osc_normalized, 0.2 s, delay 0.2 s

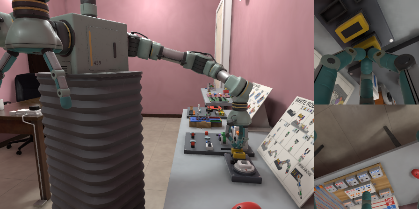R 328 -381 349, 0 0 -100, 49 87 0, 142, tips 0 -82 147, 71 41 147, -71 41 147. L 552 294 76, 0 0 -100, -91 -43 0, 5, tips 0 10 147, 9 -5 147, -9 -5 147. Base. Camera 763 -601 413, -56 81 -18, 82 57 -2

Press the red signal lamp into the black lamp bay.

[0.003, -0.001, -0.001, 0.000, 0.000, 0.000, -1.00, 0.000, 0.000, 0.000, 0.000, 0.000, 0.000, 0.000, 0.000, 0.000, -0.114, 0.114, 0.100, 0.000, 0.003, -0.122, 0.58, 0.000, 0.034, -0.004, 0.030, -0.012, -0.004, -0.025, -0.013, 0.000, 0.000, 0.000, 0.000]
